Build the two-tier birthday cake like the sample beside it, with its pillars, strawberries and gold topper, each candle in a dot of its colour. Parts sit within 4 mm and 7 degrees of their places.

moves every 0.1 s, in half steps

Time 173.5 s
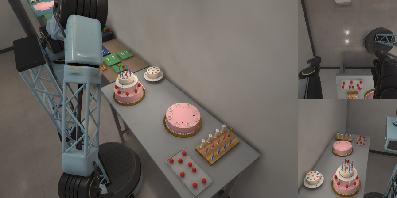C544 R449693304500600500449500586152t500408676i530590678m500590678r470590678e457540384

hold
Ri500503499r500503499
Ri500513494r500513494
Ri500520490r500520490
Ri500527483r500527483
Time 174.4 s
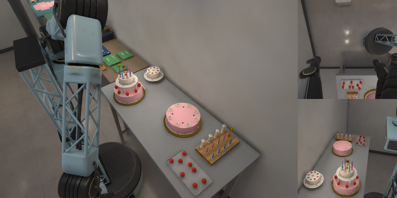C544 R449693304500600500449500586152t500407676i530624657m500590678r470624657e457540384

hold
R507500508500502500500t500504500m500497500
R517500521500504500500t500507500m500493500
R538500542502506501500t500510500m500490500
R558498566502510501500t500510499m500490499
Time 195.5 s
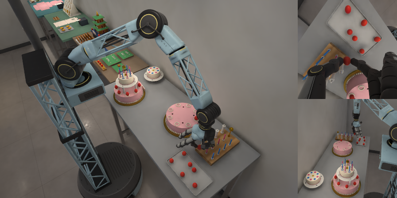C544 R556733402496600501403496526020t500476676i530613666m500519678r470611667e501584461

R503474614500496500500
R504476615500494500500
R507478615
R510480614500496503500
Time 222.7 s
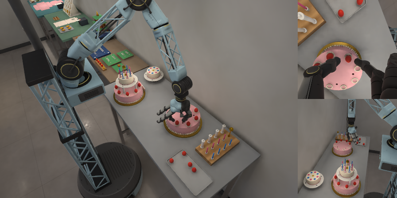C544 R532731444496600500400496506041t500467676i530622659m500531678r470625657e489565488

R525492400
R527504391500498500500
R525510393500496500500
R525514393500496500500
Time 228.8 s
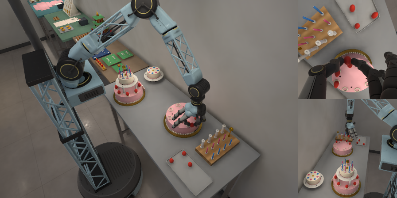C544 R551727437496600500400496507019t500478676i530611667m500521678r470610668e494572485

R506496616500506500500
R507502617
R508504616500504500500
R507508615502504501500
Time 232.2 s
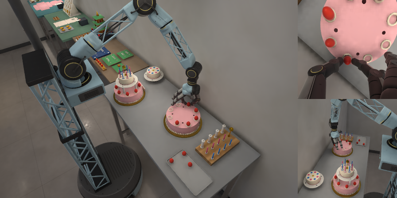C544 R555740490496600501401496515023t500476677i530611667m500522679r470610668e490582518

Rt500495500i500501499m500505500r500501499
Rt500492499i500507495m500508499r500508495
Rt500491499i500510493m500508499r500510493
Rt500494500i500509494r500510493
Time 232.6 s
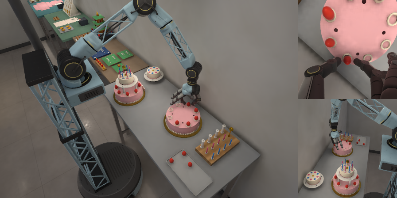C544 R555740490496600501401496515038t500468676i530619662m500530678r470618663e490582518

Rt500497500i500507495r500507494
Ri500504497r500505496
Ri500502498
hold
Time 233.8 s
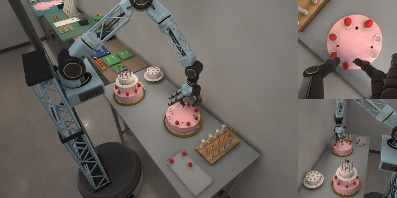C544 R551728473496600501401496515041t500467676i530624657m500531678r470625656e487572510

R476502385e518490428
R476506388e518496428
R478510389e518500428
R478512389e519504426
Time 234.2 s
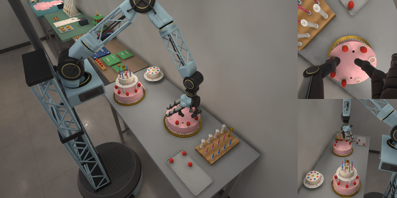C544 R547730450496600501401496515041t500467676i530624657m500531678r470625657e491571495

R478516389e519510426
R478518389e519514426
R478524389e519518424
R479526390e519522421
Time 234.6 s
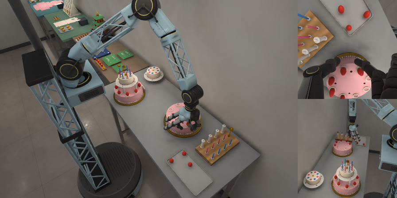C544 R542734428496600501401496515041t500467676i530624657m500531678r470625657e495573480

R478534392e519528421
R477540396e517534420
R481546411e517538430
R486550433e516540444
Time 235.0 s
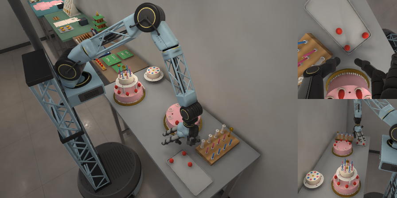C544 R538743408496600501401496515041t500467676i530624657m500531678r470625657e499580464

R492544461e515536461
R498532483e509524479
R498518496e505514491
R499508502e501506498
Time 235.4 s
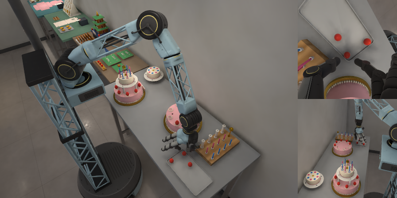C544 R538749404496600501401496515041t500467676i530624657m500531678r470625657e501585459

hold
hold
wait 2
R499510502
R497520500
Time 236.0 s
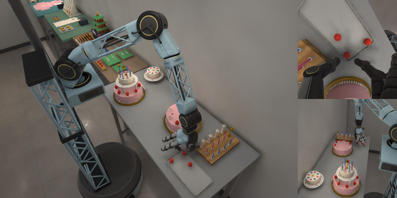C544 R538749405496600501401496515041t500467676i530624657m500531678r470625657e501586459

R497534500
R500538500
R500536500
R500528500
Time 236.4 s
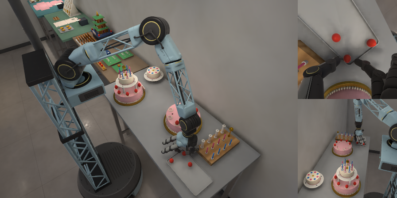C544 R538757405496600501401496515041t500467676i530624657m500531678r470625657e503591457

R497520500
R500512500
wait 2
R499500502
hold
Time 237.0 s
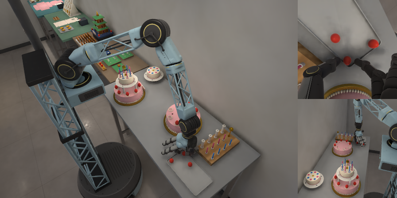C544 R537759405496600501401496515041t500467676i530624657m500531678r470625657e504593456

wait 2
Rt500504500m500497500
Rt500505500m500496500
Rt500505500m500496500
Rt500505500m500496500
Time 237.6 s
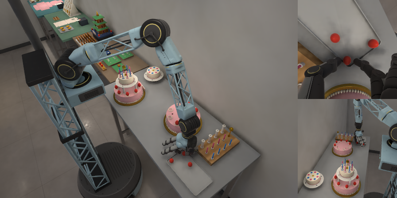C544 R537759405496600501401496515034t500471676i530624657m500528678r470625657e504593456

Rt500505500m500496500
Rt500505500m500496500
Rt500505500m500496500
Rt500505500m500496500
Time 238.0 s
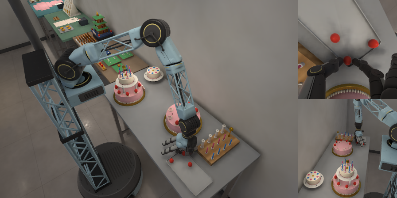C544 R537759405496600501401496515025t500476676i530624657m500524678r470625657e504593456

Rt500505500m500496500
Rt500501499m500498499
Rt500502499i500495504m500496499r500495504
Ri500493506r500493506
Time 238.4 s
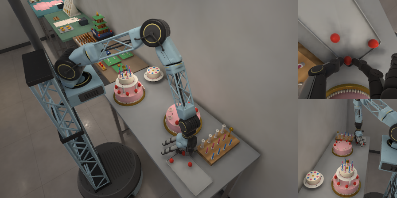C544 R537759405496600501401496515021t500478676i530623658m500522678r470624657e504593456

R500490500t500504499i500492506m500495499r500493506
R499476502i500492506r500493505
R488456516i500494505r500493505e486458515
R469438539t500503499i500496503r500494504e475432529
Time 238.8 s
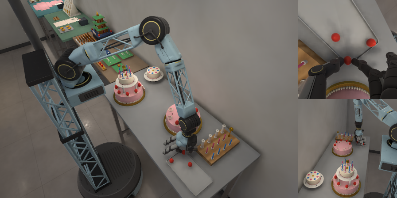C544 R537755406496600501401496515020t500479676i530614666m500522678r470614665e502589458

R454432563e467418543
R446436579e462420552
R445446589500500503500e463428557
R450452596e464434563
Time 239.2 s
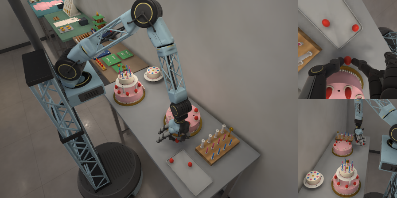C544 R527742420497600501401496515020t500479676i530611667m500522678r470611667e495573467

R457456601i500499501r500499501
R463462606
R472466607
R481470612
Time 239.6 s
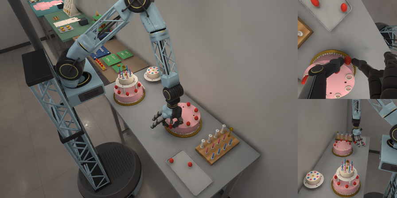C544 R519734441496600500401496516020t500479676i530611668m500522678r470611668e488562481

R490474614
R498480616e469480582
R507488615e473492580
R517496615e477502581
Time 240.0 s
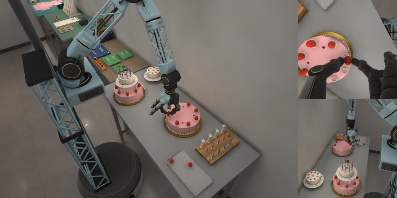C544 R518730461496600500401496516020t500479676i530611668m500522678r470610668e481558498

R521510603
R520524582
R515532550
R507528523
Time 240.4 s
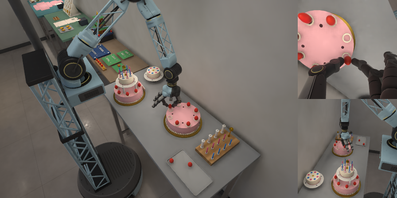C544 R522734481495600500401495516020t500479676i530610668m500522678r470610668e480562510

R502518507
hold
hold
R500500500
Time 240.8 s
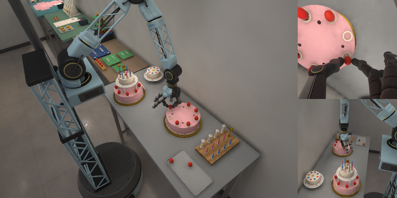C544 R522736482495600501401495516020t500479676i530610668m500522678r470610668e482564510

R500500500
hold
hold
R501506498
R504514498
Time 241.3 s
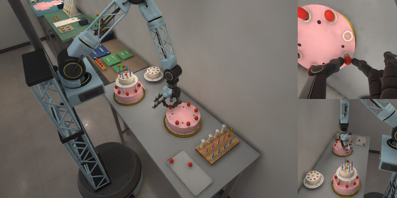C544 R522737482495600501401495515020t500479676i530610668m500522678r470610668e482564510

R504518498
R503516500
R498510499
R497506500
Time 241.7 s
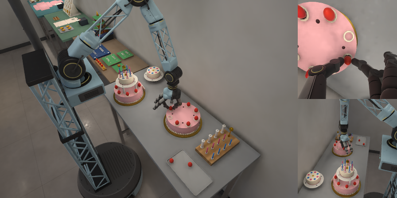C544 R523740481495600501401495515020t500479676i530610668m500522678r470610668e484567509

hold
R500502500
R500500500
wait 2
Rt500501500m500497499
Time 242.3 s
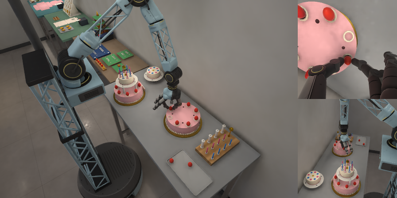C544 R523740482495600501401495515020t500479676i530610668m500522678r470610668e484567509

Rt500499500m500499500
Rm500501500
Rt500499500
Rt500499500m500502500
Rt500499500
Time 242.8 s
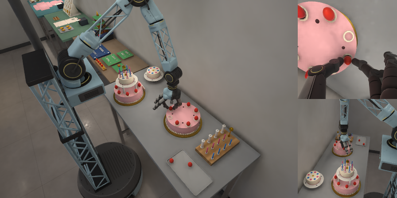C544 R523740482495600501401495515023t500477676i530610668m500523678r470610668e484567509

Rt500495500i500501499m500505500r500501499
Rt500491500i500507495m500508500r500507495
Rt500491500i500510492r500511492
Ri500510492m500503500r500510492
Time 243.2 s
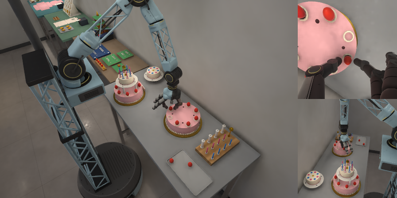C544 R523740482495600501401495515037t500470676i530616664m500530678r470617664e484567509

Ri500508494r500507494
Ri500505496r500504496
Rr500503498
hold
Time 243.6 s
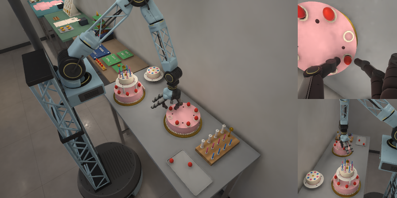C544 R523740482495600501401495515041t500467676i530623658m500531678r470624657e484567509

R500492500i500502498
R500476500
R498460493
R494450478
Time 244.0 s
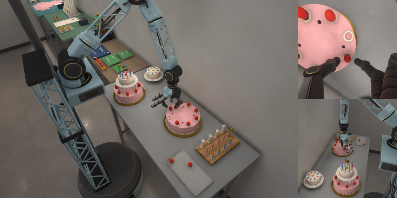C544 R523736481495600501401495515041t500467676i530623659m500531678r470625657e482564510

R488456450
R480470418
R476488395e512482423
R479498387e518490412
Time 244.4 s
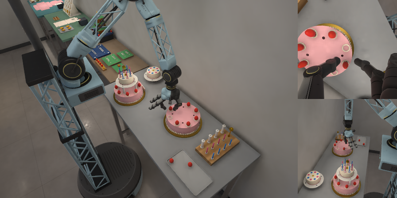C544 R519729467496600501401496515041t500467676i530623659m500531678r470625657e480558501

R479506387
R482510387
R486514385
R492516384
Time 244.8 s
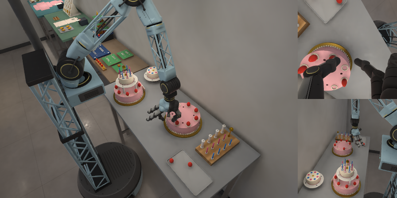C544 R516731444495600501401495515041t500467676i530623659m500531678r470625657e485559483

R495518387
R496520388e520524416
R501524389e519528414
R502526387
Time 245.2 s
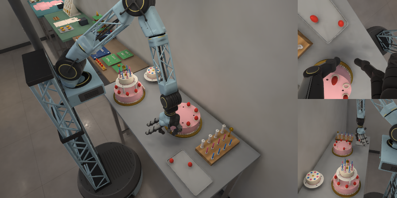C544 R515735424495600501401495515041t500467676i530623659m500531678r470625657e489564466

R505532390
R510534393
R511538405
R509540423498502499500
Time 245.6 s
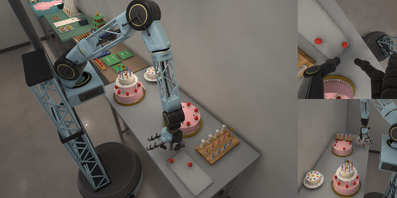C544 R517742400495600501401495515041t500467676i530623659m500531678r470625657e493573451

R505538451
R503528480
R502516494
R502506501
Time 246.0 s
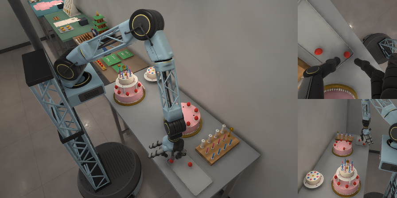C544 R518748393495600501401495516041t500467676i530623659m500531678r470624657e496579446

R499502502
hold
hold
hold
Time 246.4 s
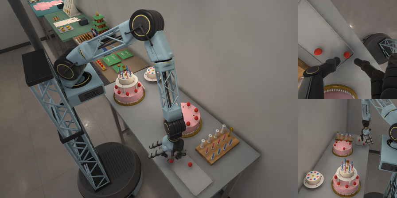C544 R517749394495600501401495516041t500467676i530623659m500531678r470624657e496579446

R498510499
R497520500
R497532500
R497538500
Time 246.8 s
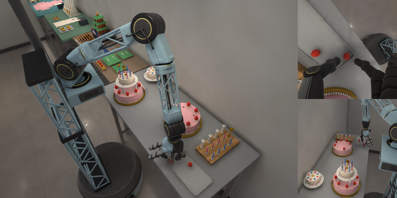C544 R517753393495600501401495516041t500467676i530623659m500531678r470624657e497582444

R497536500e506524477
R500530500e503518480
R501518498e501512486
R502510501e502508494
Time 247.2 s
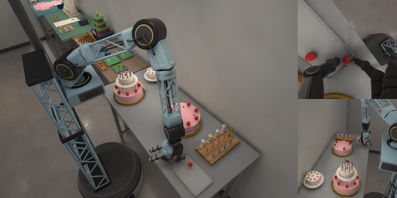C544 R517759393495600501401495516041t500467676i530623659m500531678r470624657e498586441

R499504502e500502497
Re500500497
hold
hold
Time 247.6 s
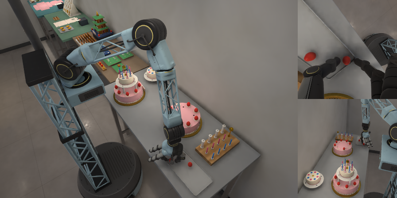C544 R517759394495600501401495516041t500467676i530623659m500531678r470624657e498586440

hold
Rt500502500i500502498m500498500
Rt500506500m500494500
hold
Rt500506500m500494500
Rt500506500m500494500
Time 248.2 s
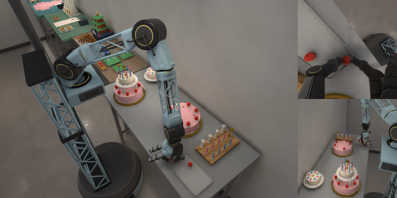C544 R517759394495600501401495516028t500473676i530622660m500524678r470624657e498586440

Rt500506500m500494500
Rt500506500m500494500
Rt500501499m500498499
Rt500503499i500501499m500495498r500498501
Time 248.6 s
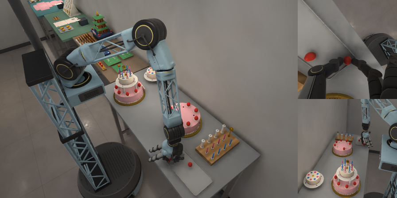C544 R517759393495600501401495516022t500476676i530622660m500521679r470624657e498586440

Ri500498501r500496504
R502498501t500504499i500497502m500494498r500495504
R500484503i500498502r500492506
R497470510
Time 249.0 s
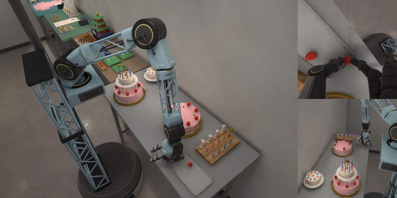C544 R517757394495600500401495516021t500477676i530615665m500521678r470617663e498586441

R492452537i500502498r500493505
R487444569
R486444593
R485450600
